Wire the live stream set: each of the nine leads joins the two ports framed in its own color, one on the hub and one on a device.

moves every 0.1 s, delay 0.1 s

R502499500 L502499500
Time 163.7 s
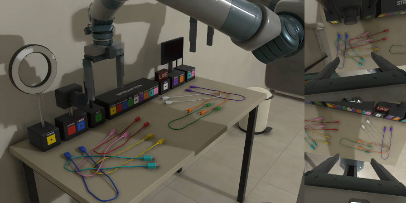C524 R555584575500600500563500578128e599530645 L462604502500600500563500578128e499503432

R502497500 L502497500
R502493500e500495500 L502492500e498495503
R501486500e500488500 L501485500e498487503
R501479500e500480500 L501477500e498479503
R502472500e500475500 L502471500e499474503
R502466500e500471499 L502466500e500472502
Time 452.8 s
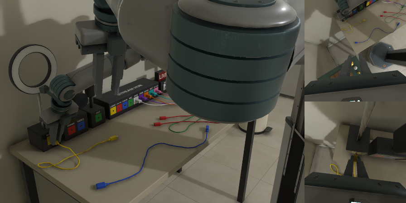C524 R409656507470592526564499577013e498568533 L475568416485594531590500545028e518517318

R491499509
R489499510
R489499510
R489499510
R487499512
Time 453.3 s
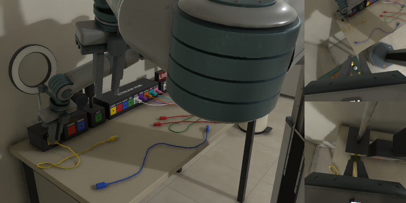C524 R408656508471592525564499576013e497568532 L476568416485594531590500545028e518518318

R486499513
R500500501500500501500
R499500501501500502500
hold
hold
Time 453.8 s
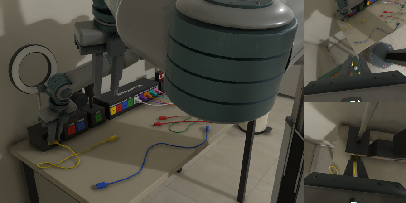C524 R408656508472593525564499576013e497568532 L475569416485594531590500545028e518518319

hold
hold
R499498502501500503510
R500497502501500503509
R503494500
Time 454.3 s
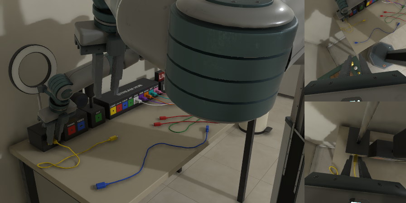C524 R407656508471592525564499577023e497568533 L475568416485594531590500545028e518518318

R506489499
R508483497
R511478495500501500506
R520476491499503500500
R532476487498508499500
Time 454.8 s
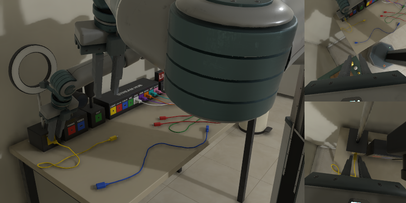C524 R410650506469591526565500576022e498568537 L475568416485594531590500545028e518517318

R551484483497518498500e509510509
R566491478495528497500e513517502
R576499477494537496500e518524495
R580503476492543496500e523531491
R579504476491547497500e527534490
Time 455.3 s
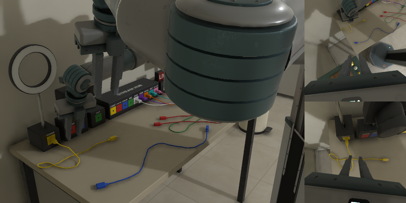C524 R433646498481594528586502551028e502573541 L475568416485594531590500545028e518517318

R577504479490548498500
R575505485490549499500
R571505496490549499500
R552505522491549501500e545532520
R529505549491547502500e541522535
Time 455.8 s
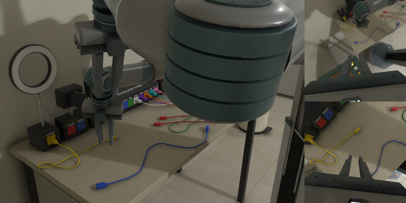C524 R463648491500598520599503484028e518589540 L475568416485594531590500545028e518517318

R505505569492544503500e533511543
R491505574493540503500e526504541
R484506569494533503500e518500534
R485509558496525503500e513498527
R489513541498516503500
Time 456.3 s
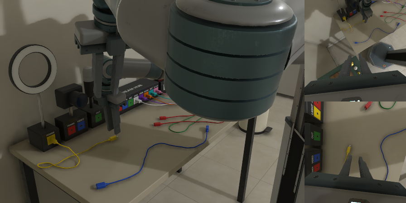C524 R464650517505600507572502431028e532595556 L475568416485594531590500545028e518518318

R494515525
R497512513500503501500
hold
hold
R501500500
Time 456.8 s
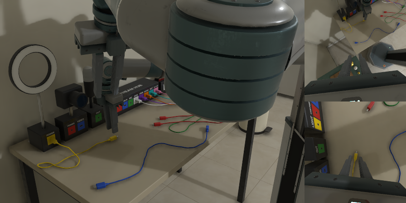C524 R462655526504600506565502424028e535595561 L475568416485594531590500545028e518518318

hold
hold
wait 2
R500499499
hold
hold
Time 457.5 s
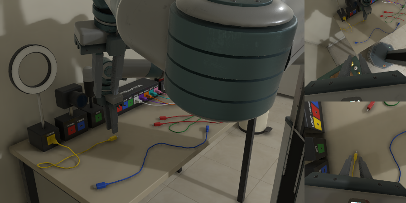C524 R462655526503600506565502424028e535595561 L475568416485594531590500545028e518518318

hold
hold
R501506500500501499500
R501513500500501498500
R501519500
R501521500499500498500
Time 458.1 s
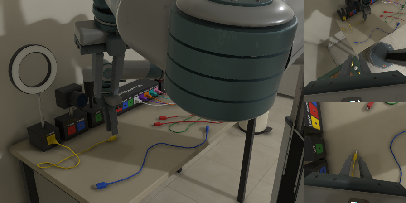C524 R462658526505600506564501423028e535595560 L475568416485594531590500545028e518518318

R501519500
R501515500
R501510500
hold
R501502500
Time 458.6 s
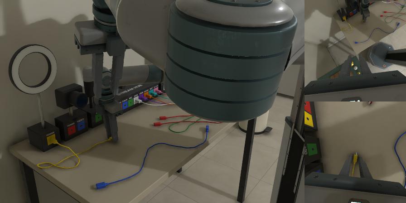C524 R462665526506600505564500423028e535596557 L475568416485594531590500545028e518518318

hold
R501500501500500500472
hold
hold
hold
hold
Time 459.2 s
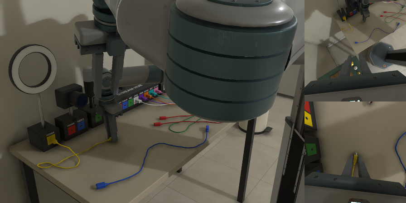C524 R462665526506600505564500423013e535597557 L475568416485594531590500545028e518518318

hold
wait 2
R501488501
R501477502500499500500e495494507
R502466508500492500500e494490516
R503462516500483500500e494485525
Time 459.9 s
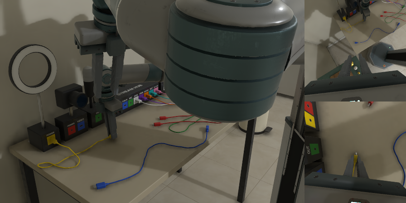C524 R462661526506600505565500424013e535596558 L475568416485594531590500545028e518518318

R505466527500470500500
R507475533500461499500
R507485536500454499500
R506491536500452499500
R506495535501451500500e507475542
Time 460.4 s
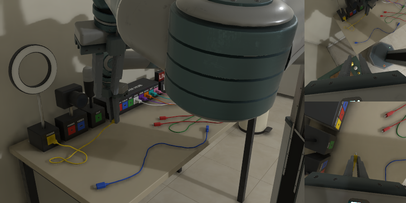C524 R464650537503600508593500463013e535589572 L475568416485594531590500545028e518518318

R506497534501451500500e508474541
R507499534500451500500
R506500535500451500500
R505501537500451500500
R503503538500453500500
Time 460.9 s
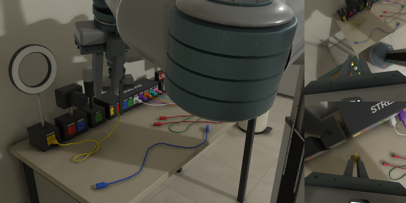C524 R466650552496600509594500533013e540578590 L475568416485594531590500545028e518518318

R501508538500458500500
R498513536500466500500
R495517528501478500500
R492517519
R494512510
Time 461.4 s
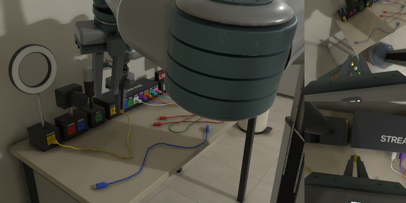C524 R465654566493600506566500575013e545570600 L475568416485594531590500545028e518518318

R497506504
hold
hold
hold
hold
R500499500499500500500
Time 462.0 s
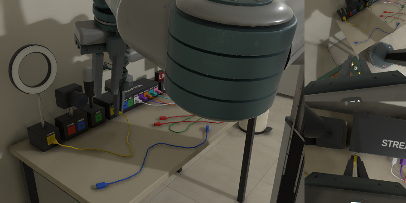C524 R464657568493600507565500576013e544571599 L475568416485594531590500545028e518518318

R498499502499499500500
R496499503
R495499504
R496499504
R496499504
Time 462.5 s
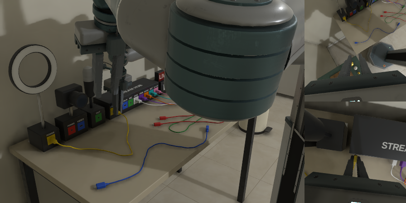C524 R462657569493600506564500577013e544571599 L475568416485594531590500545028e518518318

R496499504
R495499504
R494499505
R493499506
R492499507
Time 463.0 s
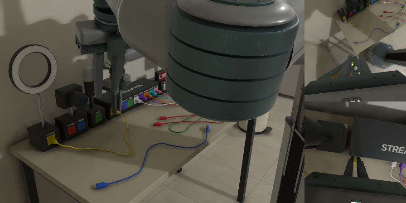C524 R461657570494600505564500577013e543571598 L475568416485594531590500545028e518518318

R491499508
R491499508
R490499509
R489499510
R487499511
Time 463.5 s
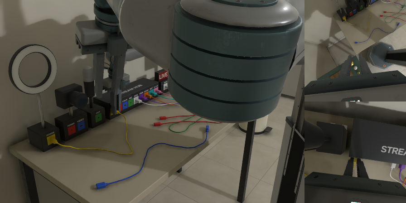C524 R461657571495600505564500577013e541571598 L476568416485594531590500545028e518518318

R485499513
R499500501501500502500
hold
hold
hold
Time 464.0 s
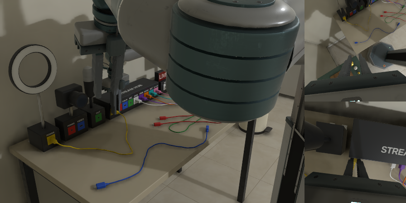C524 R460657571495600505564499577013e541571597 L475569416485594531590500545028e518518318

hold
hold
R499498501501500502510
R499496501501500502509
R501493501
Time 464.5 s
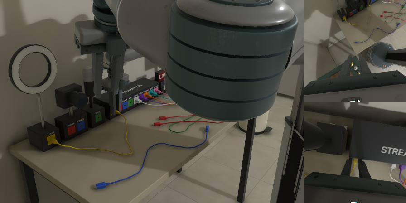C524 R460657571494600505564500577023e541571598 L475568416485594531589500545028e518518318

R503489500
R503482499
R505476498500500500506
R513473498500497501500
R527474499501492502500
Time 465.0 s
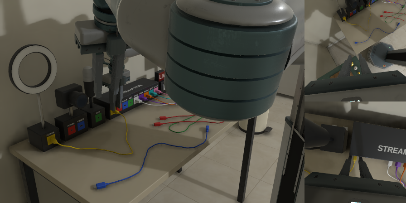C524 R461651571493600506564500577028e543569600 L475568416485594531590500545028e518518318

R546483500503482505500
R562492501505473507500
R573500501505464510500
R576503501505459512500
R577505500503457512500
